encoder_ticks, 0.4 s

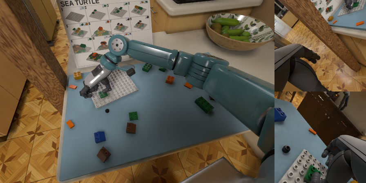R joints 78 22 -67 76 98 -66 -55, 556 -12 36, -1 14 -99, -10 99 14, 26, tips 16 18 106, 16 76 108, 6 43 73. L joints 99 102 -82 129 90 -53 3, 428 383 138, 0 0 -100, -91 42 0, 96, tips 15 12 123, 21 -106 124, 4 -106 125. Torso joints 172. Base. Head -24 52. Camera 198 -31 471, 56 -25 -79, -41 -91 0
2939,2297,1286,2907,3167,1300,1428,26,16,18,106,16,76,108,6,43,73,3169,3208,1111,3515,3072,1445,2081,96,15,12,123,21,-106,124,4,-106,125,172,0,0,2048,1775,2641

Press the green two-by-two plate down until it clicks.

2917,2295,1286,2892,3166,1309,1403,26,17,18,106,16,76,108,6,43,73,3168,3207,1110,3514,3071,1446,2081,96,15,12,123,21,-106,124,4,-106,125,172,0,0,2048,1775,2640
